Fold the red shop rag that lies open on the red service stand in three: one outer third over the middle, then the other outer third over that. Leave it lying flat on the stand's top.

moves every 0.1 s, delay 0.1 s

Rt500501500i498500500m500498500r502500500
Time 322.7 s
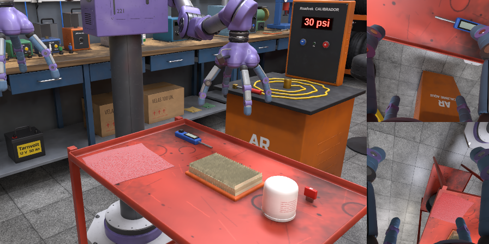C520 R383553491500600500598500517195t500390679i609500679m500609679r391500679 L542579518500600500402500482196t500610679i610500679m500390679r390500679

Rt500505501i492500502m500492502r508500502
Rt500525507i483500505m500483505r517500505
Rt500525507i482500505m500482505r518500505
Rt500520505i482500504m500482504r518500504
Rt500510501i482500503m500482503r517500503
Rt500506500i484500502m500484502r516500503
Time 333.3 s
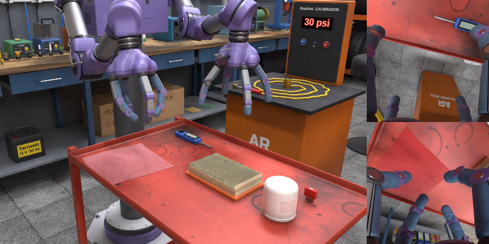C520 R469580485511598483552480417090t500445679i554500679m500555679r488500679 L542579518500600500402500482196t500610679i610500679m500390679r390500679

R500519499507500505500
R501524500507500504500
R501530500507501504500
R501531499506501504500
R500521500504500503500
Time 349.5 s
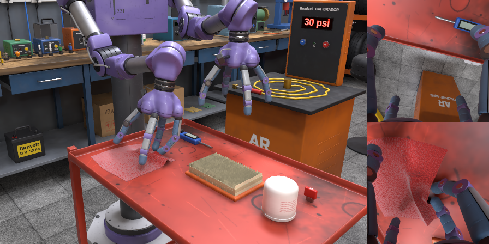C520 R477610493482598488596516478117t500385678i522500678m500522678r391500679 L542579518500600500402500482196t500610679i610500679m500390679r390500679

Rt500506502r504500501
Rt500506502r504500501
Rt500506502i502500500m500502500r504500501
Rt500506502r504500501
Rt500506502i502500500r504500501
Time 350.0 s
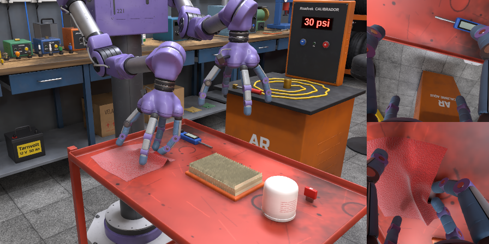C520 R478609493482598488596516478108t500396682i524500678m500524678r397500681 L541579518500600500402500482196t500610679i610500679m500390679r390500679

R502500501t500532506i503500501m500507500r518500504
R506498504t500532505r518500504
R508493505t500529502i503500501m500507499r518500503
R506485504t500519499m500508500r518500502
R503482502500504499500t500515497i501500500m500510501r518500501
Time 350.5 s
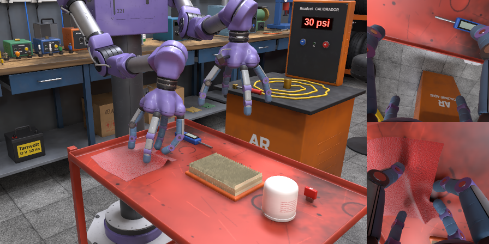C520 R480608494482598488596515478080t500430688i527500679m500530678r416500685 L542579518500600500402500482196t500610679i610500679m500390679r390500679

R501485501501511497500t500513496i499500500m500510501r518500500
R500488500501516496500t500511496i499500500m500507501r518500499
R499490498501518495500t500511495r518500499
R499491499501518495500t500509496r517500498
R499493499502517495500t500506497r513500497
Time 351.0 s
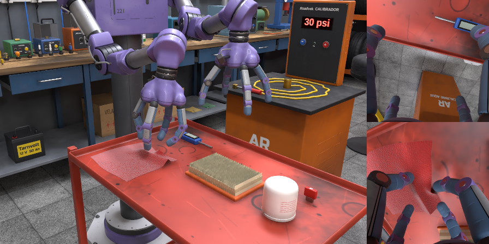C520 R480601495485599492591510460070t500452682i527500679m500542679r443500686 L542579518500600500402500482196t500610679i610500679m500390679r390500679

R499495499502517495500r509500497
R499498499501518495500r506500497
R499500500501518495500r506500497
R499500500502518495500r506500497
R498500499502517495500
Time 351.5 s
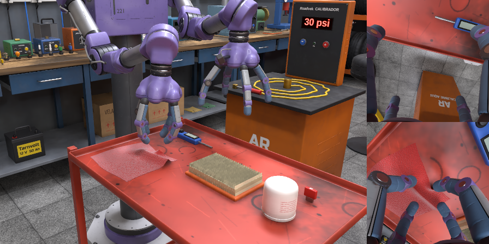C520 R480599495493600497574504433065t500458679i527500679m500542679r458500681 L542579518500600500402500482196t500610679i610500679m500390679r390500679

R499500499501517495500
R500501500501514496500
hold
R500500500500501499500
hold
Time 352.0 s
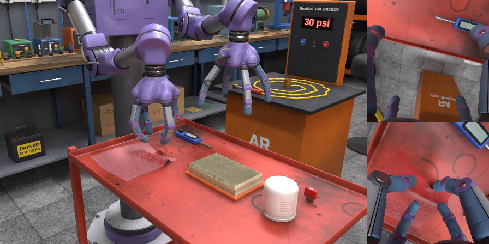C520 R480599494500600501555501416065t500458679i527500679m500542679r462500679 L542579518500600500402500482196t500610679i610500679m500390679r390500679

hold
Rt500484500i493500500m500510500r498500500
Rt500475503m500517503
Rt500474503m500517503
Rt500474500m500517502
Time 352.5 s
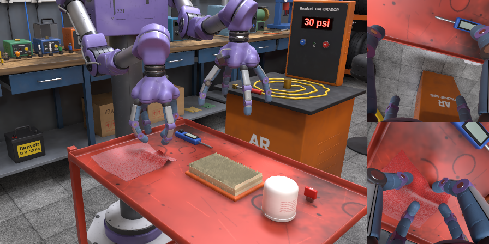C520 R480599494500600500555500416087t500443680i523500679m500550680r461500679 L542579518500600500402500482196t500610679i610500679m500390679r390500679

Rt500473498m500517501
Rt500476497i499500500m500517500
Rm500517500
Rm500517499
Rm500517498
